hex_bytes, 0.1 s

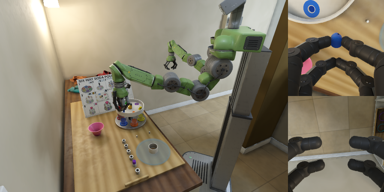R 274 525 1618, 0 100 0, -95 0 -32, 34, tips 19 -25 130, 18 25 130, -18 24 130, -18 -25 130. L -145 517 831, 1 100 -1, 79 -1 -61, 10, tips 19 13 145, 18 -13 146, -18 -4 146, -18 5 145. Base. Camera 719, -1 46 89, 100 1 0

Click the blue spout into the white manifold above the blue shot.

7FB7FE803800800800BA980080080080080080080080080080080080088175783380D8057EBFFF800800800800800800800800800800800800800800800
